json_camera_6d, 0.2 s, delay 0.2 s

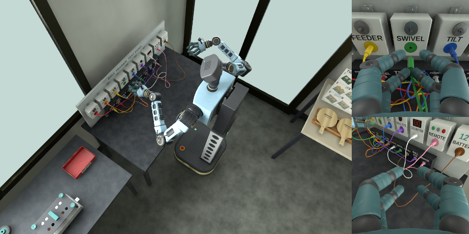R 107 -522 1926, -92 28 28, -13 -88 45, 21, tips 19 -19 131, 19 19 131, -19 19 131, -19 -20 131. L -322 -224 1810, -80 -38 46, 56 -73 38, 21, tips 19 22 131, 19 -15 130, -19 -7 131, -19 9 132. Base. Camera 1731, 3 -45 -89
{"right": {"position": [0.107, -0.522, 1.926], "rotation": [-0.378, -0.372, -0.848, -0.134, -0.884, 0.448], "gripper": 0.021, "thumb": [0.019, -0.019, 0.131], "index": [0.019, 0.019, 0.131], "middle": [-0.019, 0.019, 0.131], "ring": [-0.019, -0.020, 0.131]}, "left": {"position": [-0.322, -0.224, 1.810], "rotation": [-0.194, -0.566, -0.802, 0.562, -0.734, 0.382], "gripper": 0.021, "thumb": [0.019, 0.022, 0.131], "index": [0.019, -0.015, 0.130], "middle": [-0.019, -0.007, 0.131], "ring": [-0.019, 0.009, 0.132]}, "base": [0.000, 0.000, 0.000]}

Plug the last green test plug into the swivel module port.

{"right": {"position": [0.107, -0.522, 1.926], "rotation": [-0.378, -0.371, -0.848, -0.134, -0.885, 0.447], "gripper": 0.021, "thumb": [0.019, -0.019, 0.131], "index": [0.019, 0.019, 0.131], "middle": [-0.019, 0.019, 0.131], "ring": [-0.019, -0.020, 0.131]}, "left": {"position": [-0.329, -0.229, 1.812], "rotation": [-0.185, -0.569, -0.801, 0.569, -0.727, 0.385], "gripper": 0.025, "thumb": [0.019, 0.022, 0.131], "index": [0.019, -0.019, 0.131], "middle": [-0.019, 0.010, 0.123], "ring": [-0.019, -0.008, 0.124]}, "base": [0.000, 0.000, 0.000]}
